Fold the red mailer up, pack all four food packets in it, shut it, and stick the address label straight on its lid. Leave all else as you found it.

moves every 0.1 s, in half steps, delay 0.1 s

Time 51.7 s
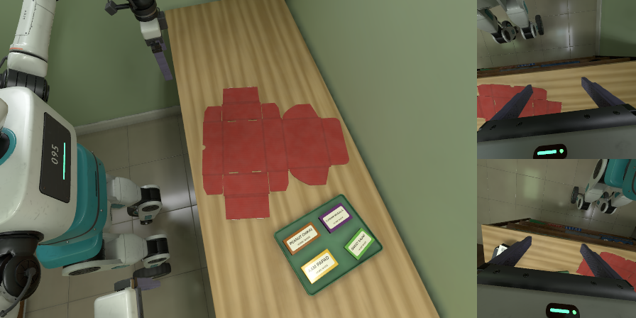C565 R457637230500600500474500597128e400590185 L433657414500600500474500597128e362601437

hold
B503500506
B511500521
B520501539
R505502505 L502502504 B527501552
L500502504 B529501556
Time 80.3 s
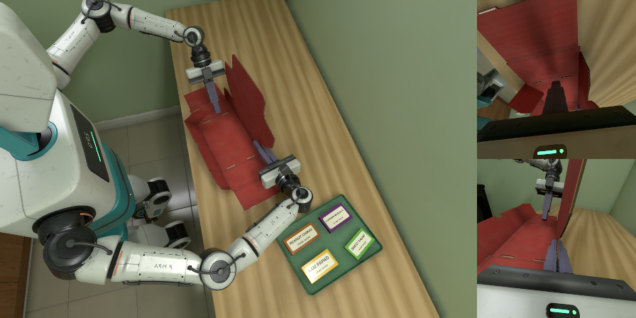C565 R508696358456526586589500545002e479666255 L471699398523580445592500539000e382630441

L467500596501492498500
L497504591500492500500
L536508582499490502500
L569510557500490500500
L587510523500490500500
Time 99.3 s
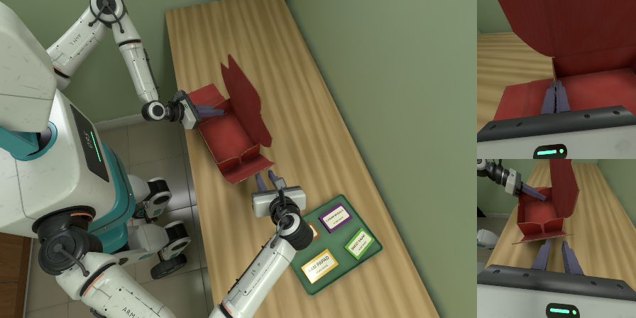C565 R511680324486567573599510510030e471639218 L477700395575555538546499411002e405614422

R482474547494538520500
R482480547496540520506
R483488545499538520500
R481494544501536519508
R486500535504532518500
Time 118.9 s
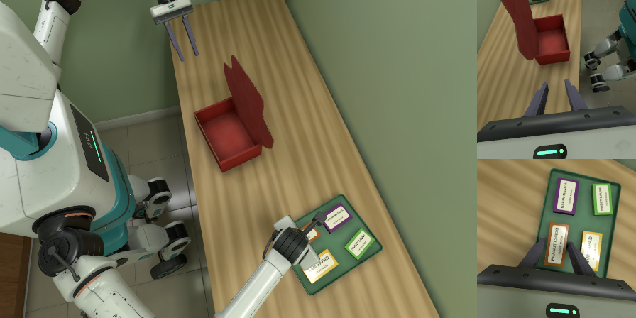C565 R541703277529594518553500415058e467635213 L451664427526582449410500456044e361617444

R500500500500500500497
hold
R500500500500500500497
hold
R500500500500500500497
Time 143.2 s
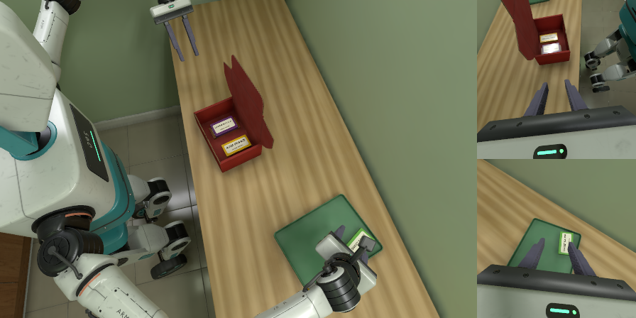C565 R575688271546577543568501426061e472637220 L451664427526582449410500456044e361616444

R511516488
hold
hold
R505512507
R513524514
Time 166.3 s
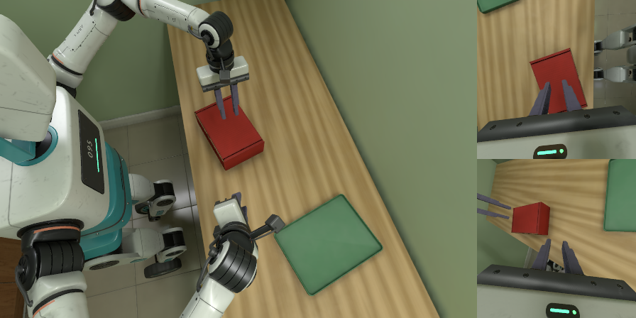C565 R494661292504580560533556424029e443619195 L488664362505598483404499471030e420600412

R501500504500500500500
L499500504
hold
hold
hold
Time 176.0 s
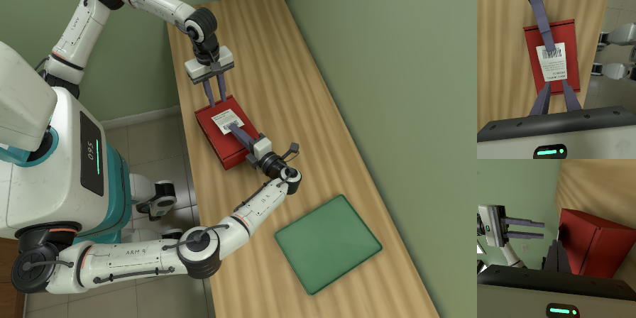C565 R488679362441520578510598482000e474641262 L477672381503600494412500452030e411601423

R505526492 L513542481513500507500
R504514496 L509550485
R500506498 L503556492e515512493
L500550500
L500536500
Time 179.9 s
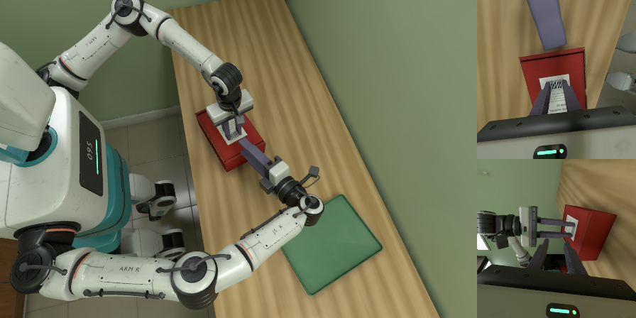C565 R497667340441521578510598482040e474635249 L488685360501600499413500452030e427605406

L475422536487500493500e446468554
L462444557487500493500e433478571
L455464570487500493500e426494580
L452474574488500495500e422506578
L450476576488500495500e419512572
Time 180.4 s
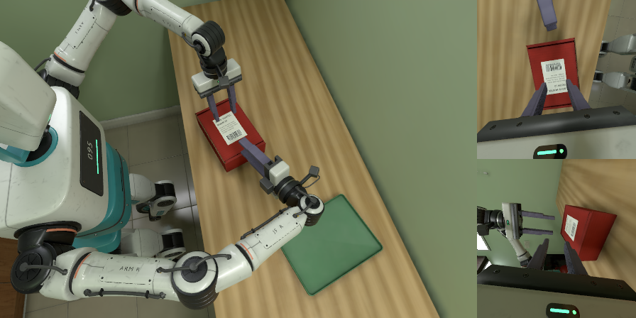C565 R497667340441521578510598482040e474635249 L480669373508599487413501452050e409601425

L450476576488500495500
L450476576490500495500
L460482559492500497500
L480492528
L496498506
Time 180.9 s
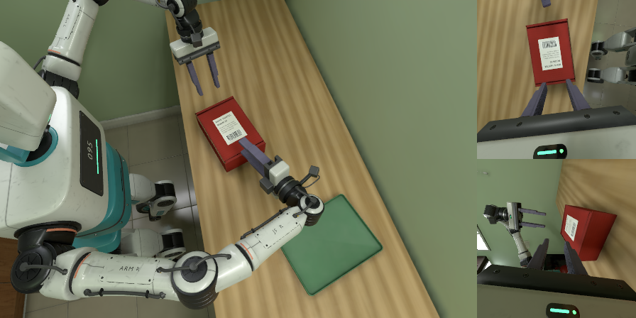C565 R496667340441521578510598481040e474635249 L468663392513596477413500451050e391606438

hold
hold
hold
hold
hold
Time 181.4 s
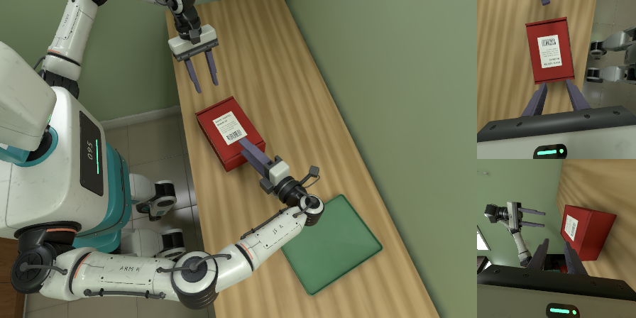C565 R496667340441521578510598481040e474635249 L468663392512597477413500451050e392606438

hold
hold
hold
hold
hold
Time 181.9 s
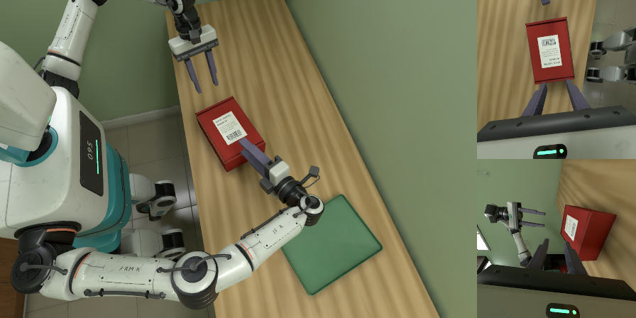C565 R497667340441521578510598482040e474634249 L468663392512597477413500451050e392606438

done
